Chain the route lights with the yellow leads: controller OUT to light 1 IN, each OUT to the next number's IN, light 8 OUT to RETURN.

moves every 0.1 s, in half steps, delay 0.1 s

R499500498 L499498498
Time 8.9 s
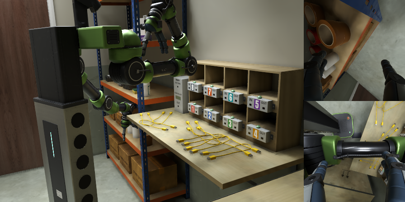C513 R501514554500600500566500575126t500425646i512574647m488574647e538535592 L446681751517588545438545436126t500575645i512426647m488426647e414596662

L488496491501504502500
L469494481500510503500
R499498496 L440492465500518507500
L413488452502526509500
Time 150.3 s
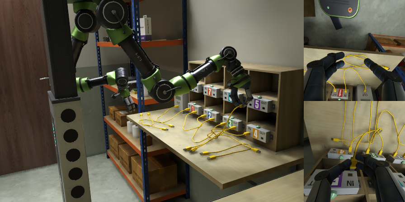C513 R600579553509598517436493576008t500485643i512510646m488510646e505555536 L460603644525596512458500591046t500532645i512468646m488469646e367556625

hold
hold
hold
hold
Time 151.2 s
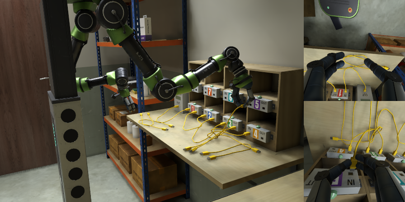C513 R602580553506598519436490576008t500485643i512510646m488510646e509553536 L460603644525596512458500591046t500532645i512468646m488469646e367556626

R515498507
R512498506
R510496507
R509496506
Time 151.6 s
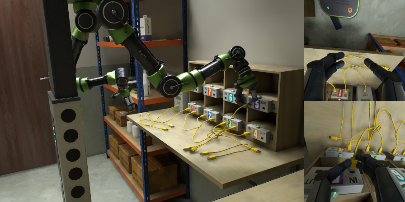C513 R605580554502598519437486576008t500485643i512510646m488510646e513550537 L460603644525596512458500591046t500532645i512468646m488469646e367555626

hold
hold
hold
hold
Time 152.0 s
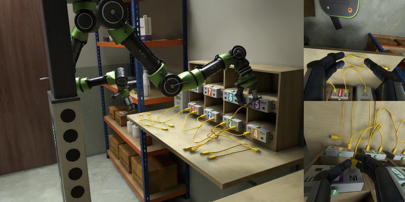C513 R606580555502598519437486576008t500485643i512510646m488510646e514549537 L459603644525596512458500591046t500532645i512468646m488469646e367556626

R508498504
R511498504
R513498508
R516498508
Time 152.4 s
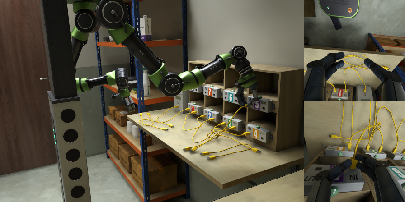C513 R607580555502598519437486576008t500485643i512510646m488510646e515548537 L460603644525596512458500591046t500532645i512468646m488469646e367556625

R519498509
R520498510
R520498510
hold
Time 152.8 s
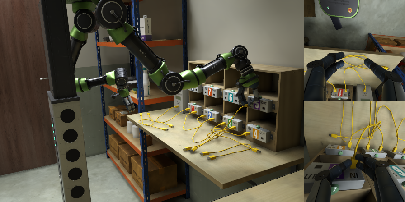C513 R608580555502598519437486576008t500485643i512510646m488510646e516547538 L459603644525596512458500591046t500532645i512468646m488469646e367556625

hold
hold
hold
R505500504t500525487m500477488
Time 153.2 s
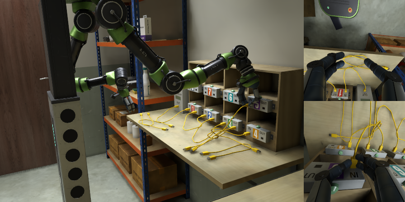C513 R608580556501598519437486576008t500486643i512511646m488510646e517546538 L459603644525596512458500591046t500532645i512468646m488469646e367556625

R497500500t500512495i500492496m500491495
R497500500t500483503i500520502m500520502
R497500500t500466503i500540501m500535501
R496498501t500462503i500541501m500543500
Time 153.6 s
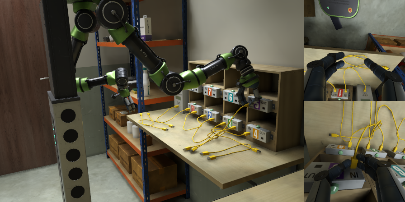C513 R608580556502598519437487576012t500484643i512513646m488513646e516547538 L460603644525596512458500591046t500532645i512468646m488469646e367556625

R489492496500502497500t500471499m500529498
R479478488504506485500t500480497i500511498m500514498
R466466480509514471500t500487497
R450462472514536462500t500497499i500501500m500501500
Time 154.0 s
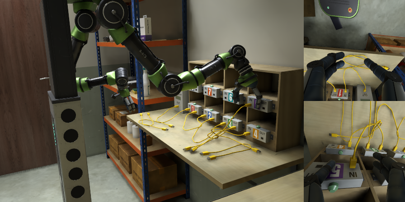C513 R607578555507598520438489577093t500443645i512552647m488553647e514549537 L460603644525596512458500591046t500532645i512468646m488469646e367555626

R439464468521556457500t500504501
R437476469530574456500
R443490470537582456500t500504501
R449502471545586460500
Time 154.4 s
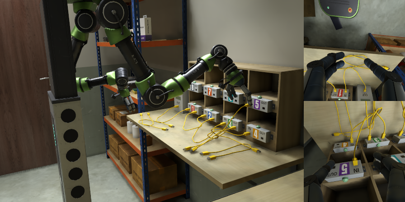C513 R598572550539589524464490593092t500444645i512553647m488553647e498559533 L460603644525596512458500591046t500532645i512468646m488469646e367555626

R454510472550588463500
R457512472557588470500
R459514471559588476500
R459514471564586485500
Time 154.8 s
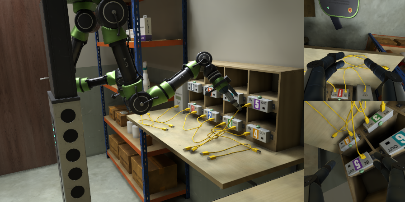C513 R591573546566572521504469595091t500445645i512553647m488553647e481565530 L460603644525596512458500591046t500532645i512468646m488469646e367556625

R460516470566586496500
R464520472570584503500
R470524473570584508500
R478530474570582511500
